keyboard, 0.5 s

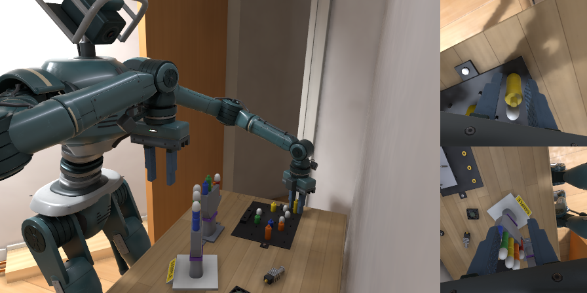R -116 295 663, 0 100 0, -93 0 38, 35. L 275 570 1051, 0 100 0, 51 0 -86, 30. Base. Camera 596, 1 32 95, 100 -3 0

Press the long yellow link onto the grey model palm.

L> f1 x30
